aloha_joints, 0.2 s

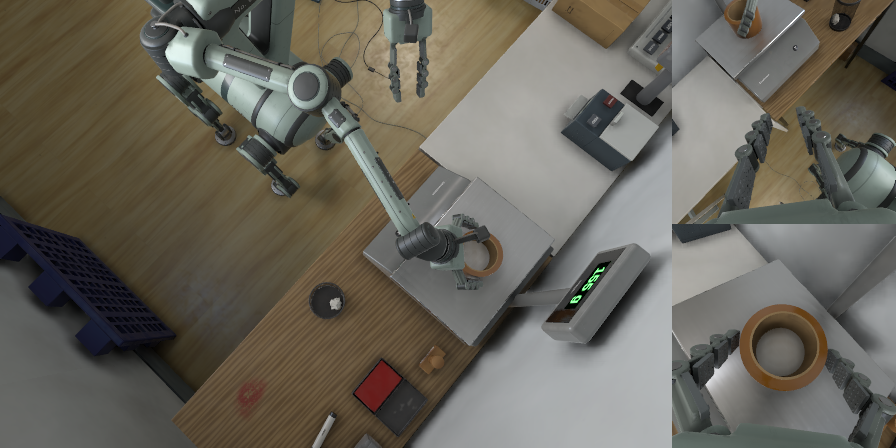R joints 104 -20 117 42 104 67 110, 856 -92 132, 49 45 -74, 67 -74 0, 116. L joints 140 44 -114 121 -76 56 -140, 515 56 243, 48 -34 -81, -58 -81 0, 38. Torso joints 224. Camera 716 -399 1082, -14 16 -98, 74 67 0
[2.448, 0.773, -1.989, 2.112, -1.323, 0.974, -2.450, 0.33, 1.808, -0.344, 2.033, 0.728, 1.818, 1.173, 1.926, 1.00, 0.224]

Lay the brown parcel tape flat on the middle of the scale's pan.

[2.448, 0.773, -1.989, 2.112, -1.323, 0.975, -2.449, 0.33, 1.868, -0.373, 2.035, 0.838, 1.824, 1.227, 1.874, 1.00, 0.224]
